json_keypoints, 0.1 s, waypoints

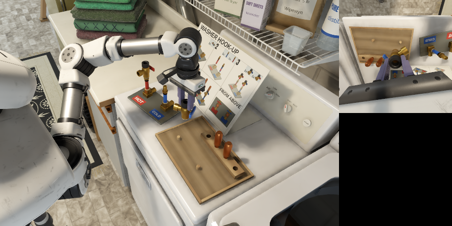R 663 -17 1124, 1 -1 -100, -6 100 -1, 30. Base. Camera 200 -501 1730, 45 56 -70, 78 -63 0
{"arm": {"points": [662.1, -15.7, 1244.1, 664.7, -41.8, 1124.4, 661.7, 8.4, 1123.9]}, "base": [0.0, 0.0, 0.000]}

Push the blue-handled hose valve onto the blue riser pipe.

{"arm": {"points": [673.1, 13.7, 1254.1, 676.6, 2.9, 1134.2, 672.1, 22.8, 1134.1]}, "base": [-0.6, -0.3, 0.000]}
